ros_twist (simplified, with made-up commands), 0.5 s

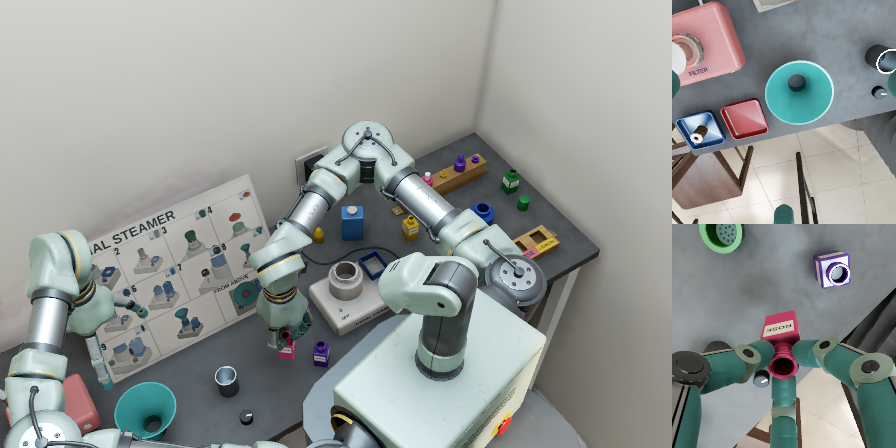R 363 13 147, 1 1 -100, -99 14 -1, 15, tips 0 -16 146, 13 7 146, -13 7 146. L 515 289 284, 0 0 -100, 0 -100 0, 142, tips 0 82 147, 71 -41 147, -71 -41 147. Base. Camera -239 459 1378, 45 -45 -77, -72 -70 -2

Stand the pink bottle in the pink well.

right_twist: {linear: {x: -0.009, y: -0.255, z: 0.091}, angular: {x: 0.00, y: 0.01, z: 0.30}}
right_gripper: {position: 0.000}
right_thumb: {thumb_x: 0.000, thumb_y: 0.000, thumb_z: 0.000}
right_index: {index_x: 0.000, index_y: 0.000, index_z: 0.000}
right_middle: {middle_x: 0.000, middle_y: 0.000, middle_z: 0.000}
left_twist: {linear: {x: 0.000, y: -0.001, z: 0.000}, angular: {x: 0.00, y: 0.00, z: 0.00}}
left_gripper: {position: 0.142}
left_thumb: {thumb_x: 0.000, thumb_y: 0.000, thumb_z: 0.000}
left_index: {index_x: 0.000, index_y: 0.000, index_z: 0.000}
left_middle: {middle_x: 0.000, middle_y: 0.000, middle_z: 0.000}
cmd_vel: {linear: {x: 0.000, y: 0.000}, angular: {z: 0.000}}
